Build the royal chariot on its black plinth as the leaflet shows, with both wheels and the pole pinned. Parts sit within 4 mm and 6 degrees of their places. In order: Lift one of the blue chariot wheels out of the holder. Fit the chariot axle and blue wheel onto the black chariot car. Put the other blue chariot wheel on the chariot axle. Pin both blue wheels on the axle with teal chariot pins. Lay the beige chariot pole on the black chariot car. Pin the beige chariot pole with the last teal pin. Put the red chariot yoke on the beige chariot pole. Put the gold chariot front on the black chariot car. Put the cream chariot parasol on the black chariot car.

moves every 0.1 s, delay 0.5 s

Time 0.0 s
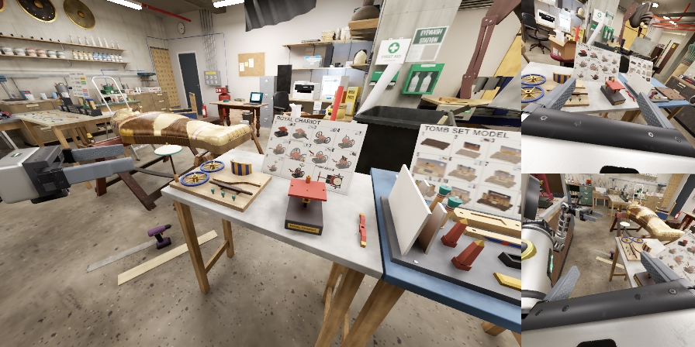C529 R547510266421529554545467583110e623557250 L444530320574507567567491426110e403591253

hold
R500497500 L500497500
R500491500e500491500 L500491500e500491500
R500483500e500483500 L500483500e500483500
R500477500e501476500 L500476500e498477501
R500476500e502475500 L500476500e497477502
R500478500e501478500 L500478500e499479501
R500480500e500480500 L500480500e501480500
R500480500e500480500 L500480500e501480500
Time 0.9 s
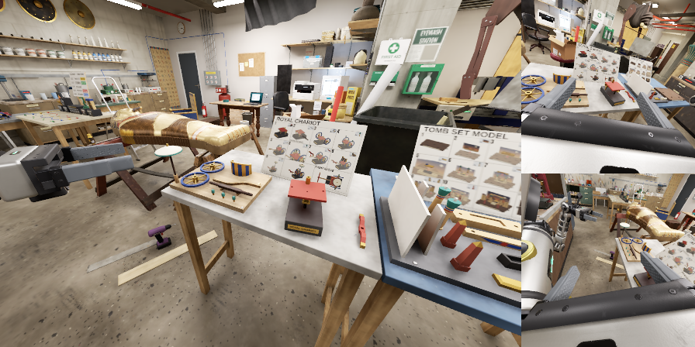C529 R547509266421529554545467583110e623557250 L444529320574507567567491426110e403592253

R500483500e498484500 L500484500e503483498
R500491500e497492500 L500491500e505490496
hold
hold
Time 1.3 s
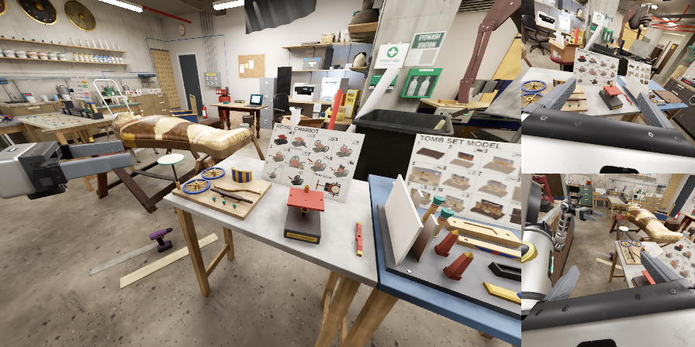C529 R547508266421529554545467583110e624555250 L444528320574507567567492426110e402591254

hold
hold
hold
B500500505
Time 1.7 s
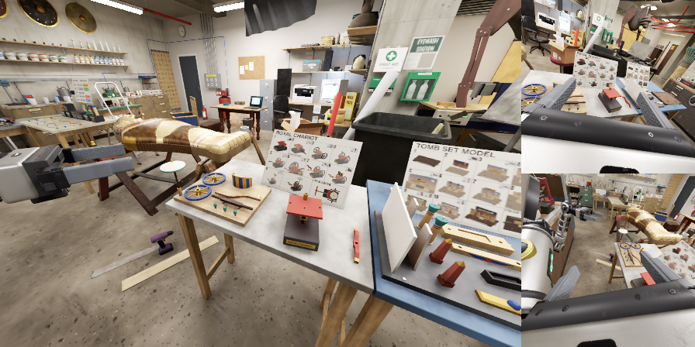C529 R547510266421529554545467583110e623557250 L444530320574507567567491426110e403591253

B500500517
B500500533
L499500500 B500500547
R499500500 L499500499 B500500557
L499500499 B500500565
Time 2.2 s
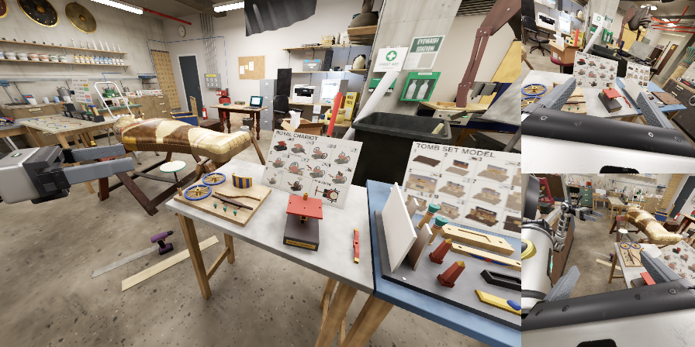C529 R547510266421529554545467583110e623557250 L444530320574507567567491426110e403591253

B500500570
B500500571
B500500567
L500500500 B500500561
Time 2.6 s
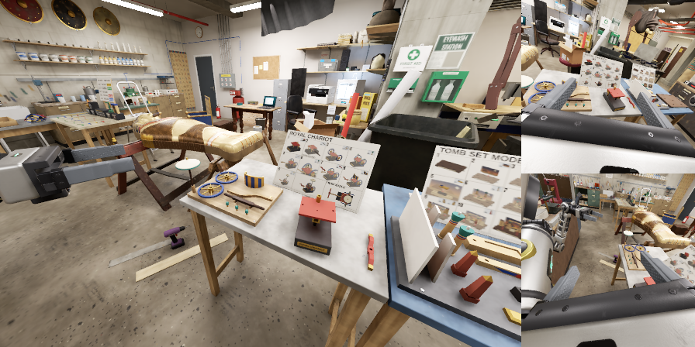C529 R547510266421529554545467583110e622557252 L444530320574507567567492426110e403591250

B500500551
B500500538
L501500500 B500500523
B501500509
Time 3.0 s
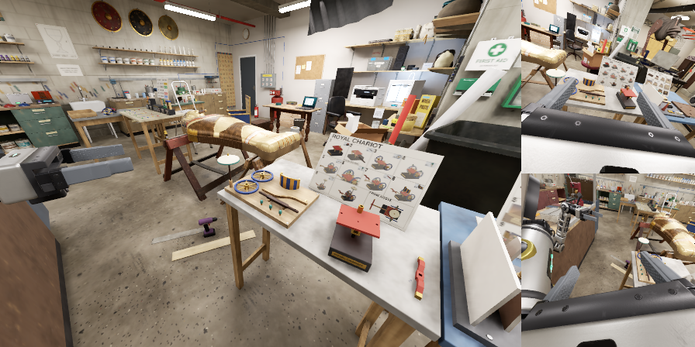C529 R547510266421529554545467583110e623557250 L443530320574507567567492426110e404591252

L502500501 B508500501
B520500499
B534500500
B546500500
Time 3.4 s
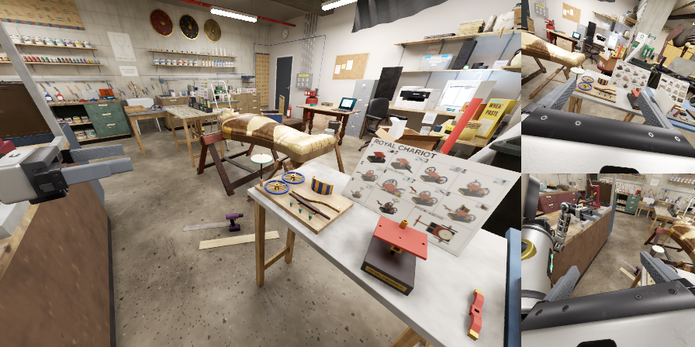C529 R547510266421529554545467583110e623557250 L443530320574507567567491426110e404591253

B555500500
B560500500
B561500500
B560500500
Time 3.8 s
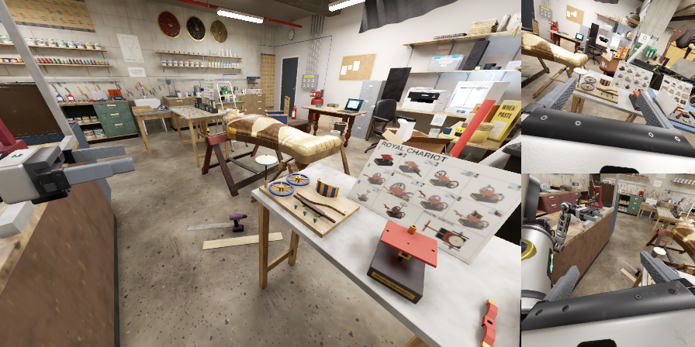C529 R547510266421529555545467583110e623557250 L444530320574507567567492426110e404591253

B555500500
B547500500
B537500500
B525500500
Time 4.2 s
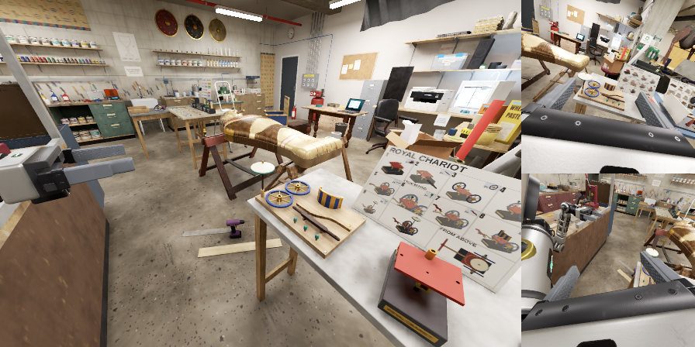C529 R547510266421529555545467583110e623557250 L444530320574507567567492426110e403591253

B511500500
B501500496
R500499497 B498500486
B499500473
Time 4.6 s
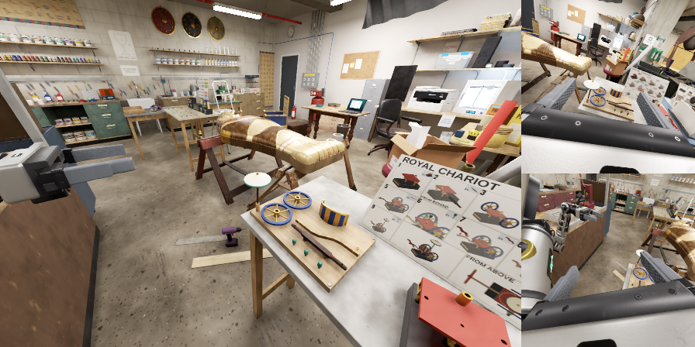C529 R547510266421529554545467583110e623557249 L444530320574507567567491426110e403591252

B501500460
L501500501 B501500450
B501500442
L501500500 B500500435
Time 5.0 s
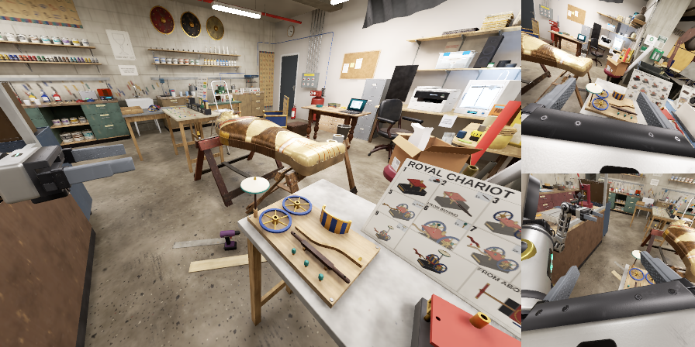C529 R547510266421529554545467583110e623557249 L444530320574507567567491426110e403591252

B500500429
R501500499 B500500425
B500500424
R500500500 B500500425
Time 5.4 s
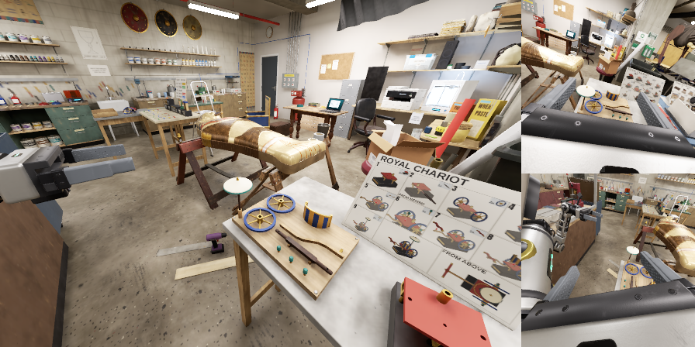C529 R547510266421529555545467583110e623557249 L444530320574507567567491426110e403591253

B500500428
B500500432
B500500439
B500500448
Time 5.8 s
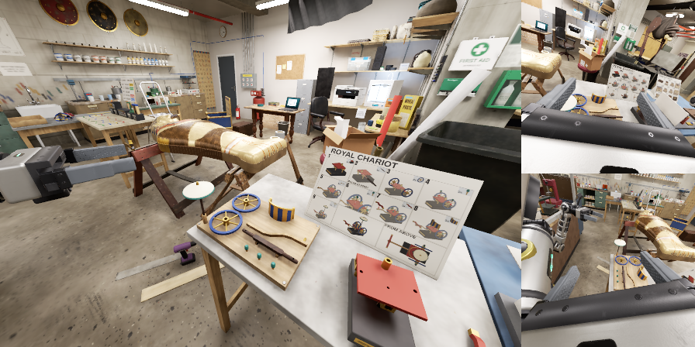C529 R548510266421529555545467583110e623557250 L444530321574507567567491426110e403591253

B500500459
B500500469
R499500501 L499500500 B500500481
L499500499
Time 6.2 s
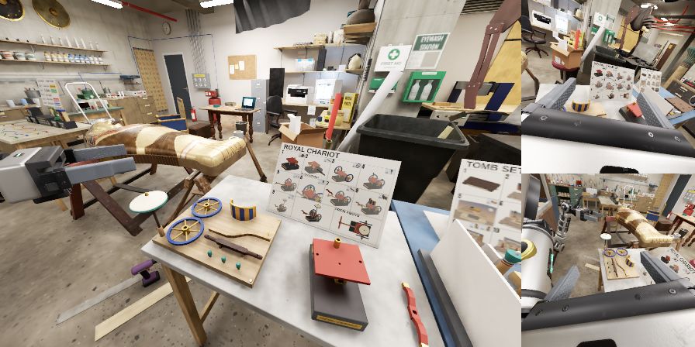C529 R548510266421529555545467583110e623557249 L444530321574507567567491426110e403591253

L498500499
hold
L500500500
hold
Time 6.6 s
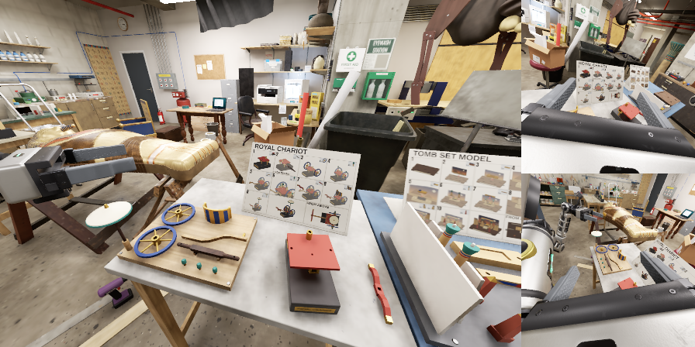C529 R548510266421529555545467583110e623557250 L444530321574507567567492426110e403591253

hold
L500501501500500500495
L500509504498499503500
L499519508495499506488
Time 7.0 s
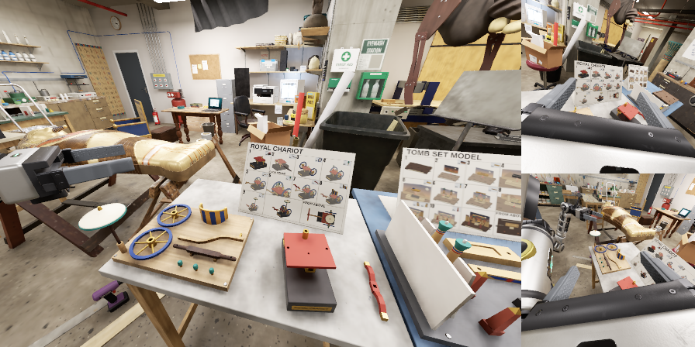C529 R547510266421529555545467583110e623557250 L444530320574507567567492426110e404591253

L498531513492498510500
L498540517490497513490
L497544517489496514500
L496545514488496514489
L495545511488496513500
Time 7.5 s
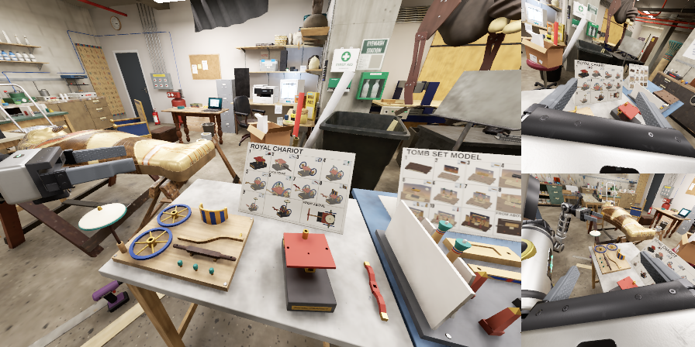C529 R547510266421529555545467583110e623557250 L444531321574509567567492427105e403591252

L493545509488495513490
L493545506487495513500
L492545505487495513490
L491543504487495512500
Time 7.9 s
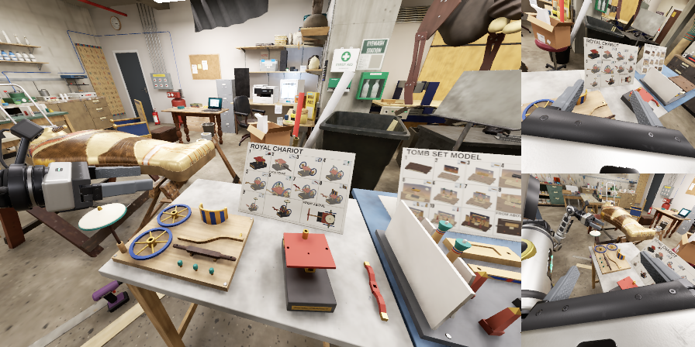C529 R547510266421529555545467583110e623557250 L443547328568531567572494431084e400589249

L490541503487495512491
L489540503487495511500
L488538503486494511492
L487535503486494510500e494489513
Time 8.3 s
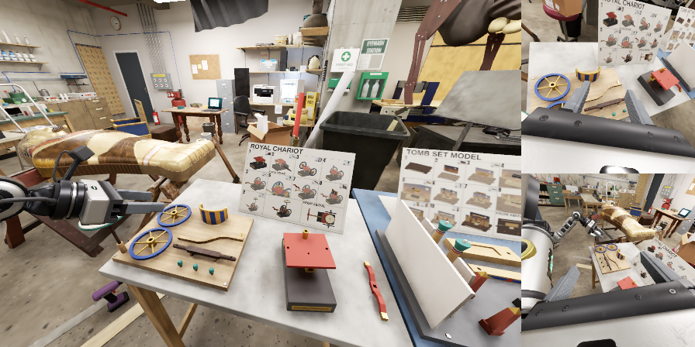C529 R547510266421529555545467583110e623557250 L440567332555555563577496436063e396585246

L487532504486494510491e496490516
L486531504486494510500e497490518
L486529504486494509495
L488525503487495507500
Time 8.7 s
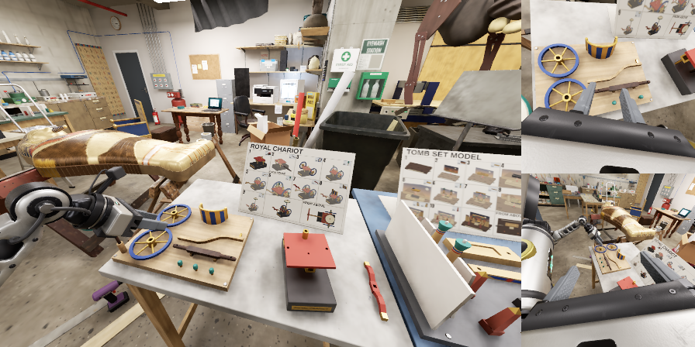C529 R547510266421529555545467583110e623557250 L436586333539575553582498443044e392581246

L490519502490497506500
L495510501495498503500
L499503500499499501500
hold
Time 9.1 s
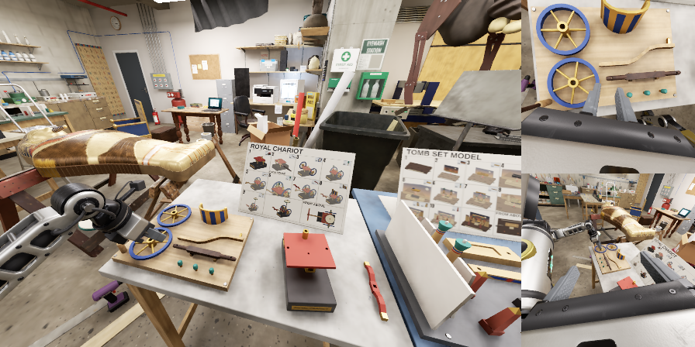C529 R547509266421529555545467583110e623557250 L430601335522590538587499451027e390576252

hold
L501507502
L502515503
L502518504
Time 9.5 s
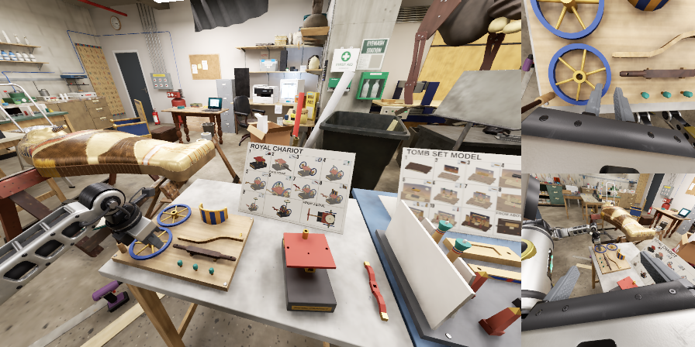C529 R547509266421529555545467583110e623556249 L426609336512596525590500456022e390574258

L502516504
L502514504
L502513503
L501508502
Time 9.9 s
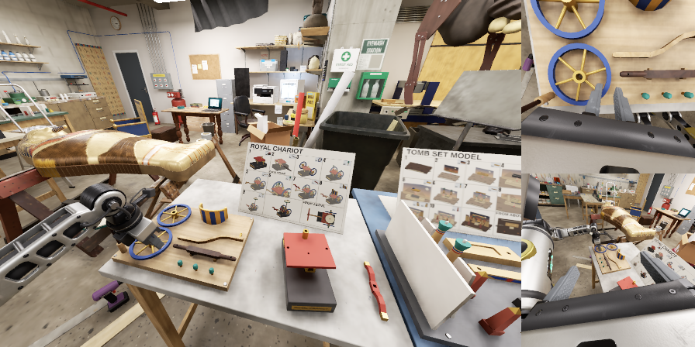C529 R547509266421529555545467583110e623556250 L426610336512596525590500456022e391575258

hold
hold
L500499500500500500478
hold
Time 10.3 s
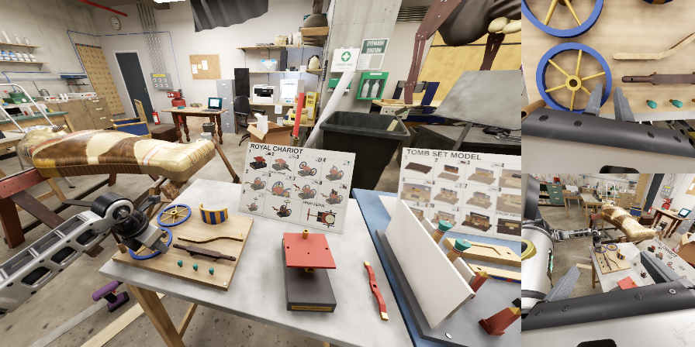C529 R547509266421529555545467583110e623556250 L427618338512596525590500456022e393577259

L500500500
hold
hold
hold
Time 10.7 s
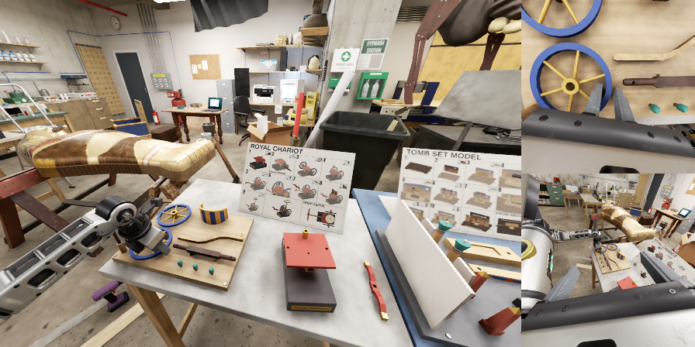C529 R547509266421529555545467583110e623556250 L427620338512596525590500456022e393578259

R497503508495500500495 L501492499
R494506515489501499489 L503483497500501499500
R492509520485501499500 L513480491501505497500
R490510522483502499494 L526482482502509494500e498502491
R490512523482502499500 L533487478503511491500
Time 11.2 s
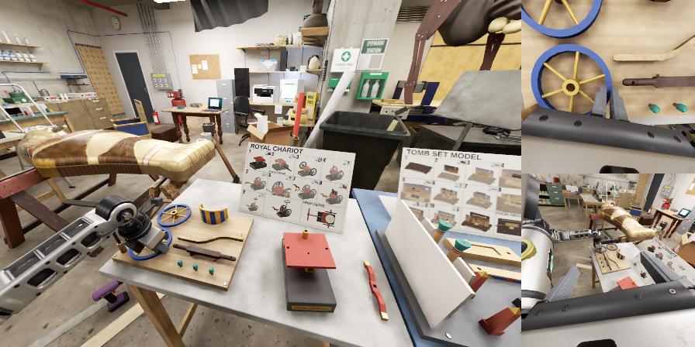C529 R547509266421529555545467583110e623556250 L427619339512596525590500456008e393578259

R489513523482502499494 L536491476503513490500
R489514521482503499500 L535491476504514490500
R489514519482504499494 L533491477504514490500
R488515518482504500500 L529490478504515491500
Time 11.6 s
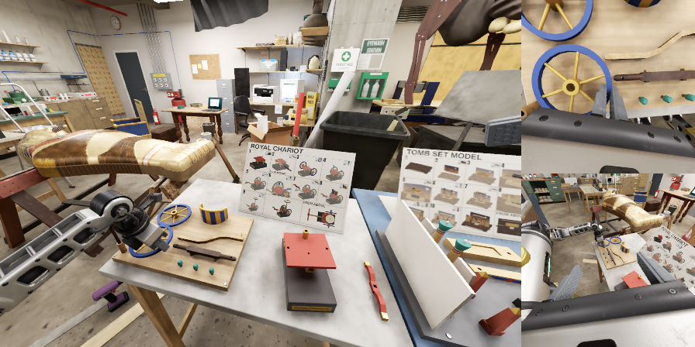C529 R544512273422539549546481587093e624553250 L431613336516595526587498452008e392576259

R487516518482504500495 L525489480504515491500e503506489
R488517516482504499500 L521487482504515491500
R488518514482504499495 L518487484504515491500
R487518513482505500500 L516486484504515492500
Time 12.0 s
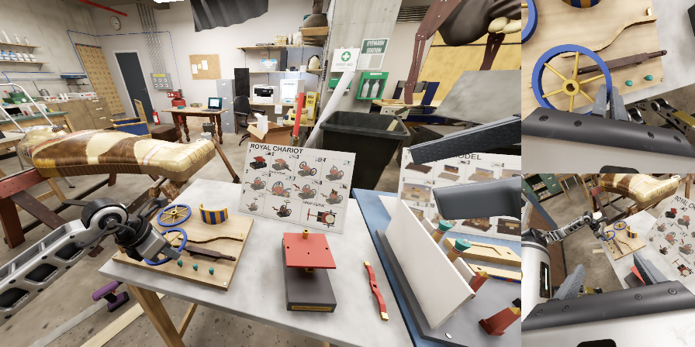C529 R540518283425553539549505587081e622548255 L446609325535590526575490435008e392578252

R487519512482505500495 L515486485504515492500
R487520511483505499500 L514486485504516492500
R487520511483505499495 L514486485504516492500
R486520511483505500500 L514487485504515492500
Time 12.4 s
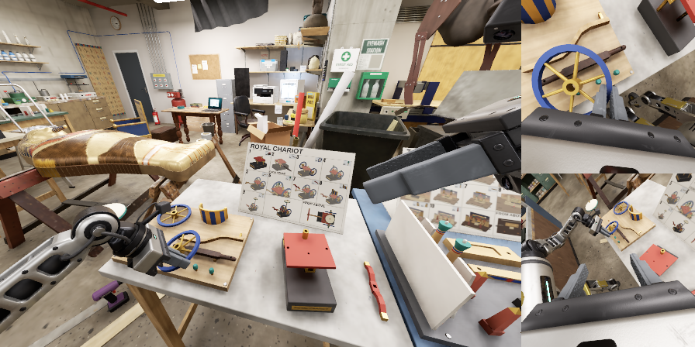C529 R534526290428564527554528580071e618547262 L457603317552583522557486419008e392581247

R486521511482506500495 L514487486503515492500
R486522511482506500500 L514488487503516493500
R486521511483505500495 L514489487503516493500
R486521511483505500500 L515490487503516492500
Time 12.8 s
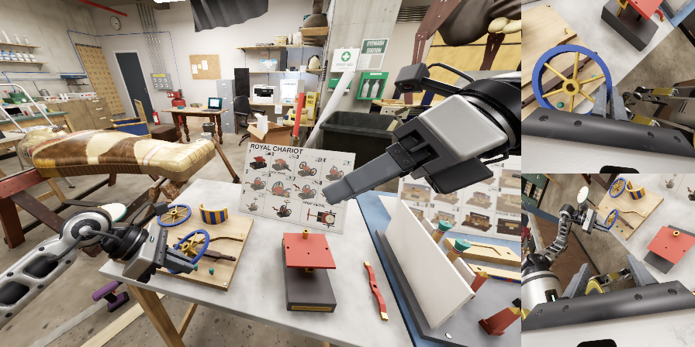C529 R528534296430570514560547565061e613548267 L464597310565575513534486407008e393581245

R486521511482505500496 L514490487503516492500
R486522511482505501500e484513508 L514491488503515493500
R486522511483504501495 L514491489503515493500
R486522512483504501500 L514492489503516493500
